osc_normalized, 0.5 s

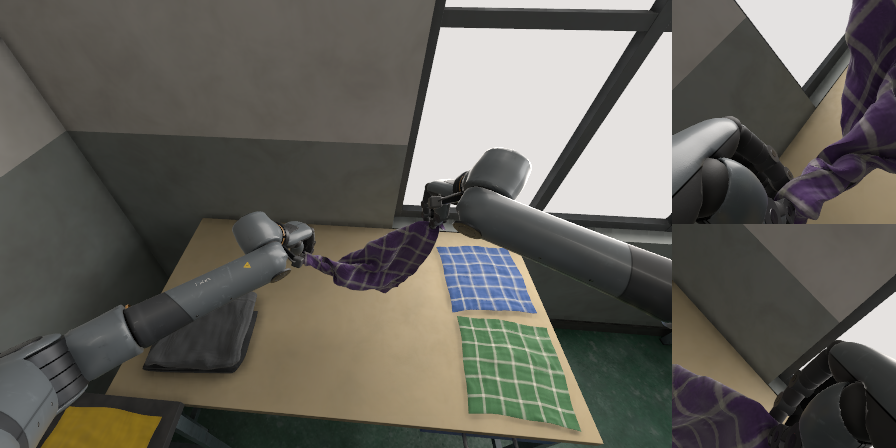R 636 -162 1216, -1 0 -100, 97 24 -1, 0, tips 17 42 122, 24 56 124, 6 58 125, -13 51 121. L 631 134 1070, 6 -2 -100, -92 40 -6, 0, tips 15 -44 121, 24 -57 124, 6 -56 124, -13 -51 121. Base. Head 5 45. Camera 155 7 1686, 69 6 -72, 9 -100 0

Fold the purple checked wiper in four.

[0.021, 0.148, 0.022, 0.011, -0.004, 0.144, 1.00, 0.000, 0.000, 0.000, 0.000, 0.000, 0.000, 0.000, 0.000, 0.000, 0.000, 0.000, 0.000, 0.000, -0.312, -0.476, -0.072, -0.104, -0.146, 1.00, 0.000, 0.000, 0.000, 0.000, 0.000, 0.000, 0.000, 0.000, 0.000, 0.000, 0.000, 0.000, 0.000, 0.000, 0.000, 0.000, 0.000]
